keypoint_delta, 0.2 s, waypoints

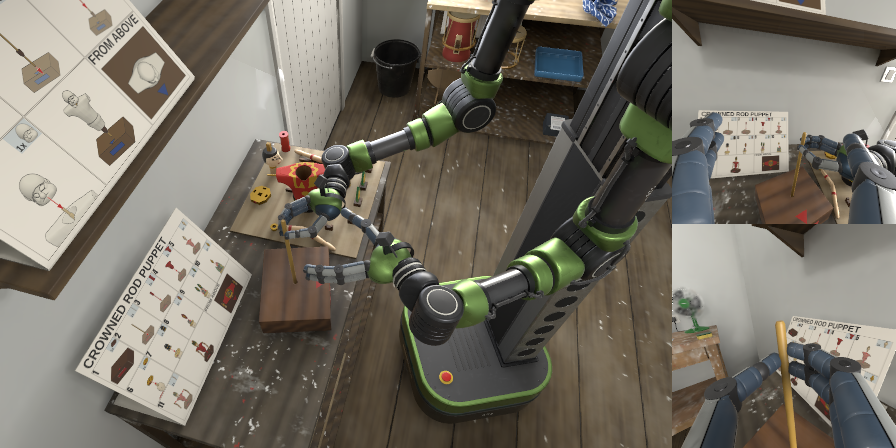R -139 832 613, -74 0 -68, -68 0 74, 4, tips 0 -11 145, 12 10 146, -12 10 146. L -34 700 487, -90 9 43, 44 0 90, 126, tips 0 75 145, 12 -74 147, -12 -74 147. Base. Camera 1877, -3 80 60, 100 4 0

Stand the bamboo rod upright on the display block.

R500518500496500504503500497t500516493i500483492m500484492 L500498500500504500500504500 B500500500
